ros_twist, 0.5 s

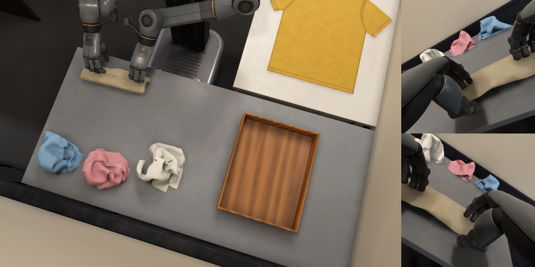R 406 -185 41, 21 17 -96, 97 6 23, 40, tips 17 18 124, 26 75 124, 6 75 125, -15 75 121. L 397 -47 41, 25 -17 -95, -97 -11 -24, 41, tips 17 -18 123, 26 -75 125, 6 -75 125, -15 -75 121. Base. Camera 783 347 1165, -19 -6 -98, -30 95 0

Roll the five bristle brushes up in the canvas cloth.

right_twist: {linear: {x: -0.006, y: -0.001, z: 0.010}, angular: {x: -0.01, y: 0.15, z: 0.00}}
right_gripper: {position: 0.040}
right_thumb: {thumb_x: 0.000, thumb_y: 0.000, thumb_z: 0.000}
right_index: {index_x: 0.000, index_y: 0.000, index_z: 0.000}
right_middle: {middle_x: 0.000, middle_y: 0.000, middle_z: 0.000}
right_ring: {ring_x: 0.000, ring_y: 0.000, ring_z: 0.000}
left_twist: {linear: {x: -0.003, y: -0.002, z: 0.011}, angular: {x: -0.01, y: 0.15, z: 0.00}}
left_gripper: {position: 0.040}
left_thumb: {thumb_x: 0.000, thumb_y: -0.002, thumb_z: 0.001}
left_index: {index_x: 0.000, index_y: 0.000, index_z: 0.000}
left_middle: {middle_x: 0.000, middle_y: 0.000, middle_z: 0.000}
left_ring: {ring_x: 0.000, ring_y: 0.000, ring_z: 0.000}
cmd_vel: {linear: {x: 0.000, y: 0.000}, angular: {z: 0.000}}
